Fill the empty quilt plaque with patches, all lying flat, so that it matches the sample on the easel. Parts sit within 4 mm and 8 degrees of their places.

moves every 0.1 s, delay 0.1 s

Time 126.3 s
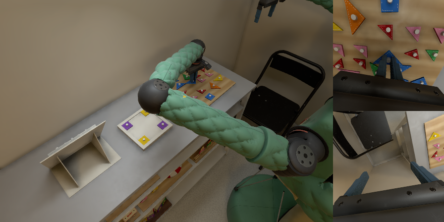C549 R634653564501600500420501440110e753639546 L533714496498600498420497441011e490632379

L474496477e492508476
L468498472500499500500e491510470
L463499467e491512465
L460499465e491514463
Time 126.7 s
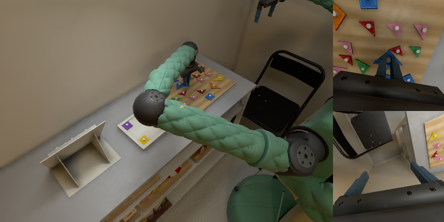C549 R634654564501600500420501440110e753639546 L522713487498600498420497440011e487634369

L458498465e493514463
L457499464e494515462
L459499464499499500500e496516463
L458498463e497515463
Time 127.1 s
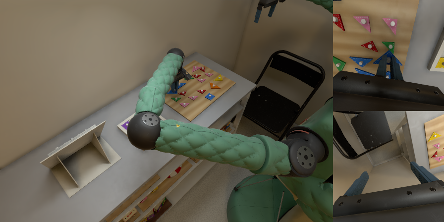C549 R634653563501600500420501440110e753640546 L505713473498600498420497440011e485639351

L459499464e498516465
L459498464e499515467
L459499465500499500500e500515469
L459499464e501515470
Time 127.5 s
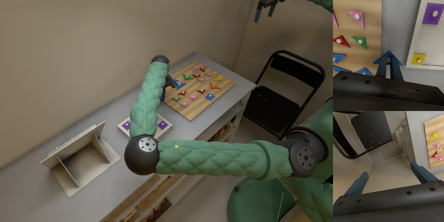C549 R634653563501600500420501440110e753640546 L488713458498600498421497439011e484646333

L460499465e502515472
L462499466e502514476
L463498468e502513479
L468498471e502510483
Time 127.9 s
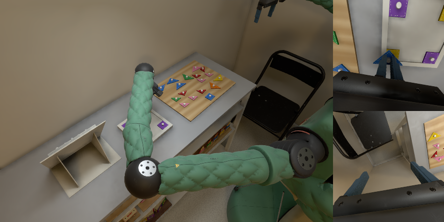C549 R634653563502600500420502440110e753640546 L471713444499600498421498439011e485652319

L474499477e502508489
L480503483e501506494
L485507487
L491511492
